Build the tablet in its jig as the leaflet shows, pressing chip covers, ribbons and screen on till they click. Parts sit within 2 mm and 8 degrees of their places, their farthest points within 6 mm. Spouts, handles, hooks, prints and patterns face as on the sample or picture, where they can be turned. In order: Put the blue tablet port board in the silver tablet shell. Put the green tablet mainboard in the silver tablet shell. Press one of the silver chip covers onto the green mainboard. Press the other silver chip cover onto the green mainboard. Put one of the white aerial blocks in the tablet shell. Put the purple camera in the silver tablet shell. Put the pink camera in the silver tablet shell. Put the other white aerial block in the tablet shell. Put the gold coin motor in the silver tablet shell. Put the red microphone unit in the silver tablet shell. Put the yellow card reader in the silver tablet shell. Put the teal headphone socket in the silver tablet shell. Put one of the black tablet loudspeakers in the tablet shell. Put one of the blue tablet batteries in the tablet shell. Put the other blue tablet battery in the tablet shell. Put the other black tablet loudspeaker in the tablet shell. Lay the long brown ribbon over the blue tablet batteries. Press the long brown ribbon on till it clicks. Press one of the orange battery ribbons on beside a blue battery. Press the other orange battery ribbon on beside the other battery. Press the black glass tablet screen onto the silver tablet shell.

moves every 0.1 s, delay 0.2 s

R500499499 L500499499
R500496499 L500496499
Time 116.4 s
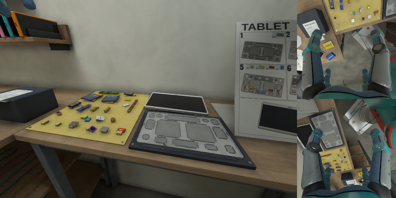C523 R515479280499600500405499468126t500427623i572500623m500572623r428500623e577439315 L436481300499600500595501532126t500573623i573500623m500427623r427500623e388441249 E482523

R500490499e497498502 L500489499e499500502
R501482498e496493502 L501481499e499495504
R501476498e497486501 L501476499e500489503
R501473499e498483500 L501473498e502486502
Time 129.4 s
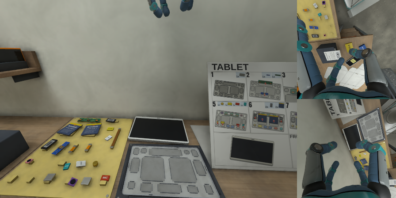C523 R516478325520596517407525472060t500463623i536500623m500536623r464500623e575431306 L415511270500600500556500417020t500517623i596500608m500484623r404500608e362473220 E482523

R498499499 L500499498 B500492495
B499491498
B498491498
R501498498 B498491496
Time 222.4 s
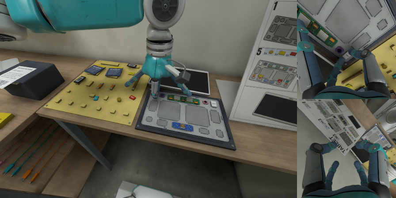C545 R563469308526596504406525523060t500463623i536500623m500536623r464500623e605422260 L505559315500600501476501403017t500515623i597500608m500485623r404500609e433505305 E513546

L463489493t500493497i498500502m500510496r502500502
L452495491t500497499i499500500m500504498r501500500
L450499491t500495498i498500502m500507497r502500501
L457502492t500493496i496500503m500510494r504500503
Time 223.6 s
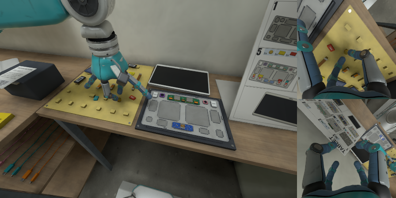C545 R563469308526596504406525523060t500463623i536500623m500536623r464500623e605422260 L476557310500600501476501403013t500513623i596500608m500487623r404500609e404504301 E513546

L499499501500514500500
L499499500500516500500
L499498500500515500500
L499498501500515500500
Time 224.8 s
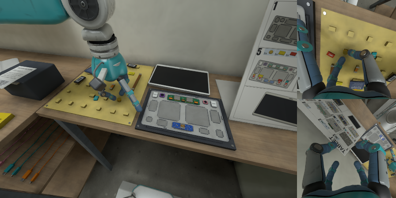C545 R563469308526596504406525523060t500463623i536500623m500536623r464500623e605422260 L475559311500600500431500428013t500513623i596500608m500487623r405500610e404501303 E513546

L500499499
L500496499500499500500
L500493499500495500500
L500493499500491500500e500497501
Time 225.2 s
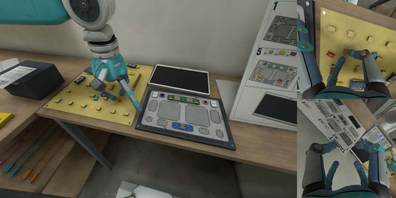C545 R563469308526596504406525523060t500463623i536500623m500536623r464500623e605422260 L476559311500600500431500427013t500513623i596500608m500487623r405500610e404501302 E513546

L500496499500488500500e500499500
L500497498500486500500e500502499
L501498498500484500500
L501499498500485500500
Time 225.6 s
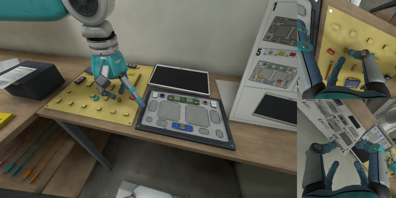C545 R563470308526596504406525523060t500463623i536500623m500536623r464500623e605422260 L476557311500600500443500418013t500513623i596500608m500487623r405500610e404500303 E513546

L500499498500485500500
L500499498501485500500
L501499498501485500500
L501499498500489500500
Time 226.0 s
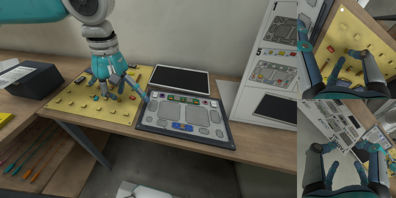C545 R563470308526596504406525523060t500463623i536500623m500536623r464500623e605422260 L476557311500600500464500407013t500513623i596500608m500487623r405500610e404502302 E513546

L500498499500495500500
L500498499
L500499499500500500500
L500499499
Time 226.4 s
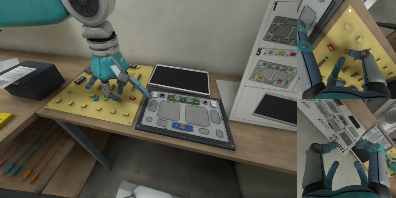C545 R563470308526596504406525523060t500463623i536500623m500536623r464500623e605422260 L476557310500600501476501403013t500513623i596500608m500487623r405500610e404504301 E513546

L500501499
L500504499
L500505499
L499504500
L499502500
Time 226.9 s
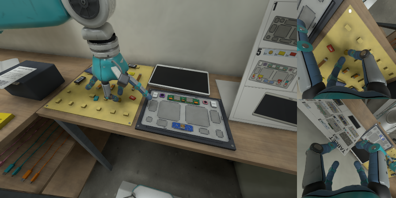C545 R563470308526596504406525523060t500463623i536500623m500536623r464500623e605422260 L476558310500600500476500403013t500513623i596500608m500487623r405500610e404505301 E513546

hold
L500499499
Lt500495500m500505500
L500499499
Lt500495500m500505500
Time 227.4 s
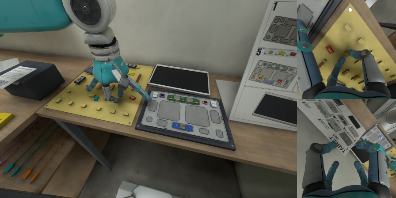C545 R563470308526596504406525523060t500463623i536500623m500536623r464500623e605422260 L476560310500600500476500403013t500513623i596500608m500487623r405500610e404505300 E513546

Lt500495500m500506500
Lt500497498i499500501m500505497r499500499
Lt500495496i496500503m500509494r502500501
Lt500493496i495500504m500511494r504500503
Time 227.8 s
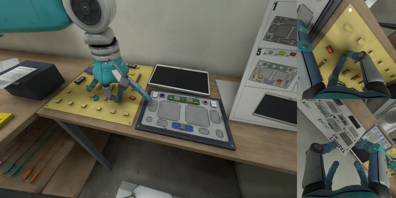C545 R563470308526596504406525523060t500463623i536500623m500536623r464500623e605422260 L476560310500600500476500403005t500509624i596500608m500491624r405500610e404505300 E513546

Li495500504r505500504
Li495500504r503500503
Li495500504
Li494500504r501500500
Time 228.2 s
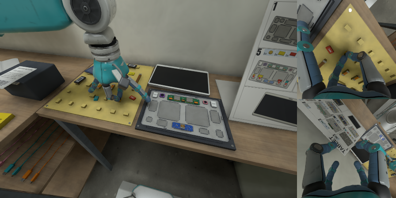C545 R563470308526596504406525523060t500463623i536500623m500536623r464500623e605422260 L476560310500600500476500403000t500507623i592500612m500493623r411500615e404505300 E513546

Li494500504
Li494500504r503500502
L500499499i495500503m500508496r505500503
L500498499t500495498
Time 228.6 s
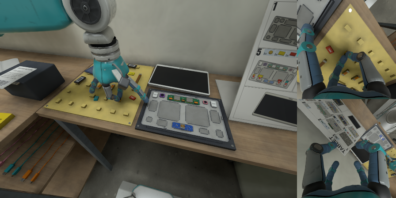C545 R563470308526596504406525523060t500463623i536500623m500536623r464500623e605422260 L476559310500600500476500403000t500506623i586500616m500494623r414500616e404505300 E513546

L500495499i499500501m500507497r502500501
L499491500i501500499
L499491500t500496498i502500499m500506497r499500499
Lr498500499
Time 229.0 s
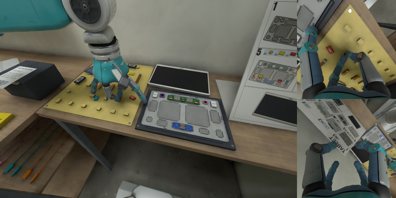C545 R563470308526596504406525523060t500463623i536500623m500536623r464500623e605422260 L476559310500600500476500403000t500506623i582500619m500494623r418500619e404505300 E513546

Li502500499
L500498499i502500499r498500499
Li502500499r499500499
L502496498r499500499
L506493496i501500499
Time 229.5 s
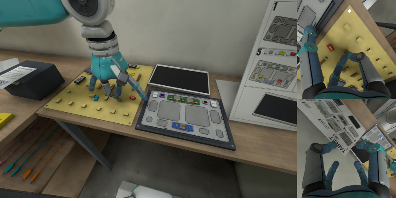C545 R563470308526596504406525523060t500463623i536500623m500536623r464500623e605422260 L476557310500600500476500403000t500505623i584500618m500495623r415500617e404504301 E513546

L513491490
L521492484
L527495478
L532498475r499500500
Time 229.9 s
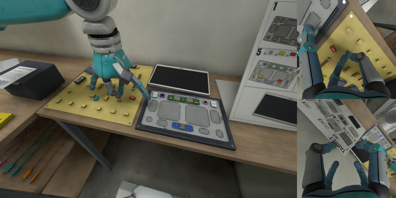C545 R563470308526596504406525523060t500463623i536500623m500536623r464500623e605422260 L479555308500600500476500403000t500505623i585500617m500495623r415500616e407504302 E513546

L534500474
L532502475
L524506480r499500499
L513510489r498500498
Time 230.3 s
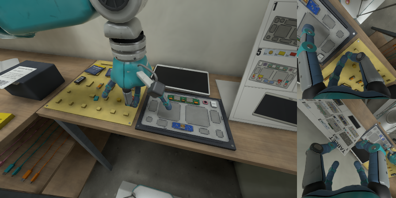C545 R563470308526596504406525523060t500463623i536500623m500536623r464500623e605422260 L492554298500600500476500403000t500505623i586500616m500495623r413500616e421508303 E513546

L506509495r498500499
L502504498r501500500
Lm500504498r502500501
Lr501500501
